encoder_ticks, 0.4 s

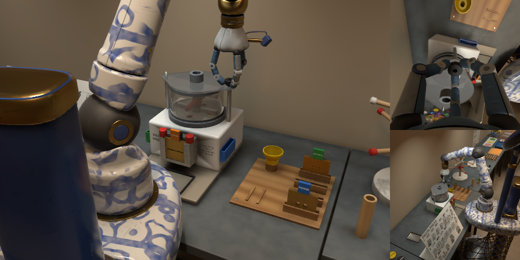R joints 43 21 27 99 -11 62 -161, 477 -163 262, -1 0 -100, -86 51 1, 24, tips 0 -19 146, 17 9 147, -18 11 146. Torso joints 572. Base. Camera -509 -299 654, 85 21 -48, 23 -97 -2
2538,2292,2359,3176,1922,2758,213,24,0,-19,146,17,9,147,-18,11,146,572,0,0,2048

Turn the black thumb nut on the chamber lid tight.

2526,2290,2345,3176,1930,2757,283,29,0,-22,145,20,10,147,-20,12,146,572,0,0,2048
